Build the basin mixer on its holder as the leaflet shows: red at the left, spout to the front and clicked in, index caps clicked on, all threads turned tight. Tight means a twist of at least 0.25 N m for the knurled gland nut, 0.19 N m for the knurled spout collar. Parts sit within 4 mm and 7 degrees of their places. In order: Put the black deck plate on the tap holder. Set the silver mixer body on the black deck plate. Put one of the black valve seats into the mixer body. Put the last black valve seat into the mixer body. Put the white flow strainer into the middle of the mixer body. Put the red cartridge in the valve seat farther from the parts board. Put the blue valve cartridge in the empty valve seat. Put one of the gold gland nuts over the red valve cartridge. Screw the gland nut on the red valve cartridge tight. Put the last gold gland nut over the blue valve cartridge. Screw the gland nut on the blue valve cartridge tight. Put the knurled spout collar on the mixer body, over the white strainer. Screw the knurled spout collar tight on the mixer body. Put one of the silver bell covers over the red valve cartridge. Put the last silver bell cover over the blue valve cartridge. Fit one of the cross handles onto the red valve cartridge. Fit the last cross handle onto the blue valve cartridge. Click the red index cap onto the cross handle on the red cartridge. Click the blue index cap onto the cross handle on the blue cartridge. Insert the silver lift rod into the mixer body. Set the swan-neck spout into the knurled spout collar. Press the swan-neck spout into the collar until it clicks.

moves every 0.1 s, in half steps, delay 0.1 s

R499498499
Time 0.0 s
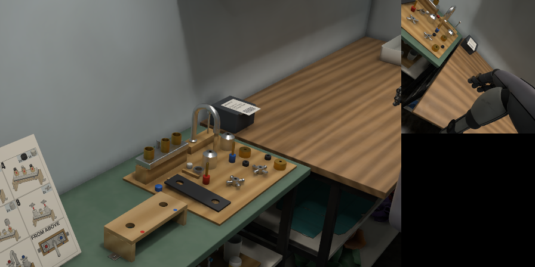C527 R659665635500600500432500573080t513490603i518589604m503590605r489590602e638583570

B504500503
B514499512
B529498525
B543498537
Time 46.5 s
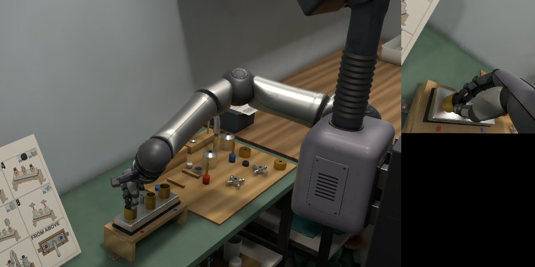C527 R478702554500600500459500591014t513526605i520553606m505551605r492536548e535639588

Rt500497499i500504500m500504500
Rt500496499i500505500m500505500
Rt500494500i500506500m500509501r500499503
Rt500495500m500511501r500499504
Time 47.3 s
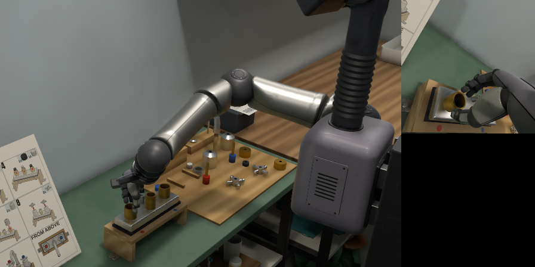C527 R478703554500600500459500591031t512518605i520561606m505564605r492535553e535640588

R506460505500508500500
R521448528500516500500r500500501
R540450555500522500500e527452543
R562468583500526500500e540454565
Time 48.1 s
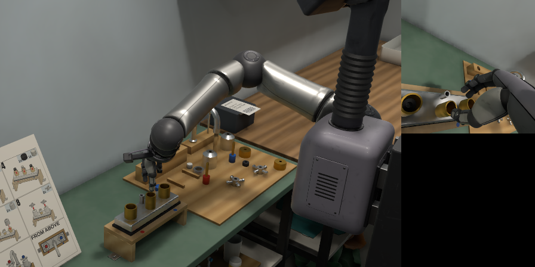C527 R488696569500600500475500597030t512518605i520561606m505561605r492534555e542631600

R586520616500528500500e579504590
R586522616500528500500
R586522616500528500500
R586522616501528498500e594508571
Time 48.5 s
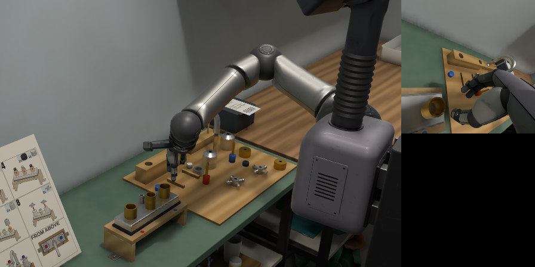C527 R501699587499600500490500600030t512518605i520561606m505561605r492534555e554632615

R585520615501526498500e599510565
R585520615501526498500e603516560
R585520615501526498500e607516553
R585522615501528498500e606518544
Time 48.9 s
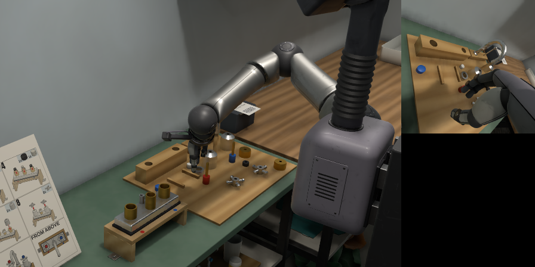C527 R515702606500600500505500600030t512518605i520561606m505561605r492534555e570633626

R585522615500528500500e608520535
R585522615500528500500e608522528
R585522615500528500500e610526522
R585522615501528498500
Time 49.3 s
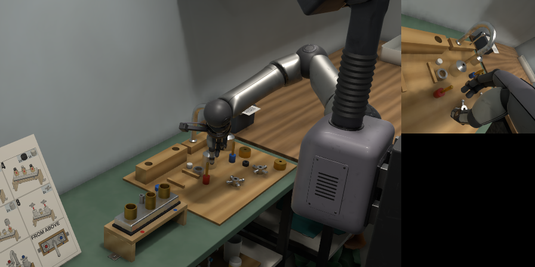C527 R528706624500600500519500598030t512518605i520561606m505561605r492534555e587636632

R585520615501528498500
R585520615503526500500
R583524613502526501500
R578534607502526501500
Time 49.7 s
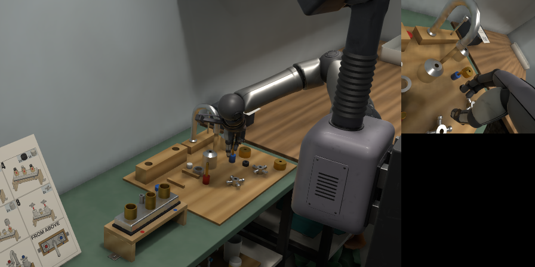C527 R541709642500600500534500594030t512518605i520561606m505561605r492534555e603640634

R570548595500524500500
R551556567
R530556539
R515540517
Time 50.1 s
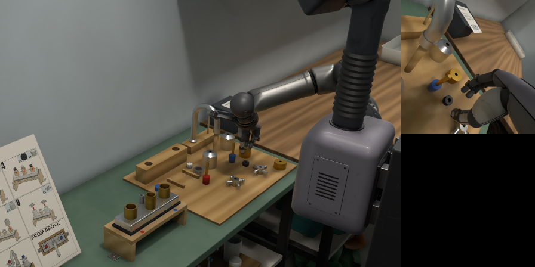C527 R552716658500600500546501589030t512518605i520561606m505561605r492534555e612644633

hold
hold
hold
hold
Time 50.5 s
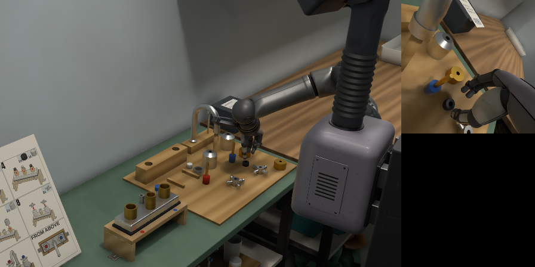C527 R554721661500600500546500589030t512518605i520561606m505561605r492534555e611645634

hold
hold
R497498497
hold
R497498497
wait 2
R498516499
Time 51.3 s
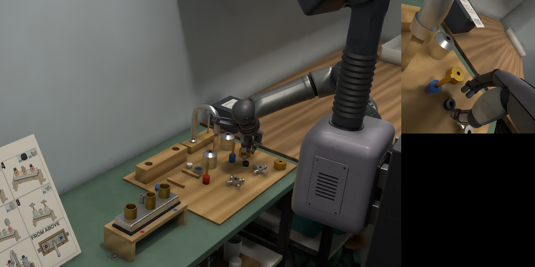C527 R554721660500600500547500589030t512518605i520561606m505561605r492534555e611645634

R498532499500502500500
R498544499
R498542499e482514503
R500528497
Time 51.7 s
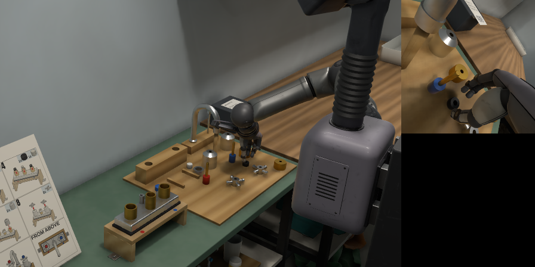C527 R554725661500600500547500588030t512518605i520561606m505561605r492534555e609645634

hold
R500504497
hold
hold
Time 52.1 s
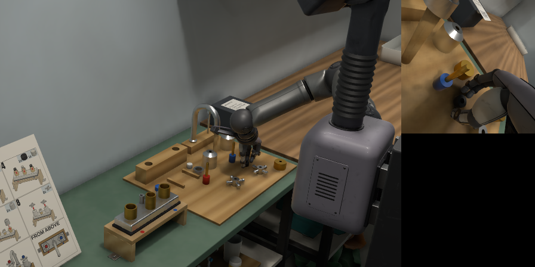C527 R554729660500600500547500588030t512518605i520561606m505561605r492534555e607646634

Rt500504500i500495500m500496500
Rt500505500i500494500m500495500
Rt500505500i500494500
Rt500505500i500494500m500495500
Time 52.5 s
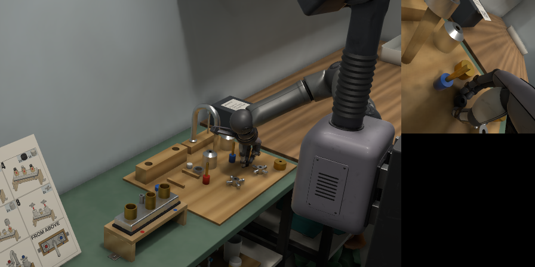C527 R553729660500600500547500588022t512522605i520556606m505557605r492534555e607646634

Rt500504500i500494500m500495500
Rt500504500i500494500m500495500
Rt500500499i500499500m500495500
Rt500502499i500497499m500499500
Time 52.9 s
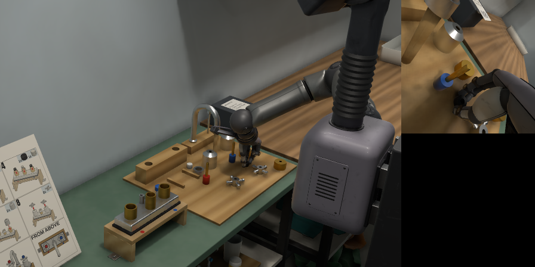C527 R553729660500600500547500588015t512524605i520551606m505552605r492534555e607646634

Rt501507498i500496498m500499499r500500499
Rt501510498i500495499m500499499r500500497
R500494497t501508499i499497499
R498478496503498500500i499496499
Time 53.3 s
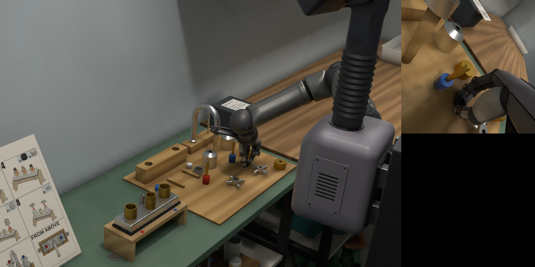C527 R553729660500600500547500588014t512525604i521551606m505552605r492534554e607646634

R493460489503494500500t501506499r500500498
R476446466500486500500
R453442437500478500500
R435446409500474500500r500501498
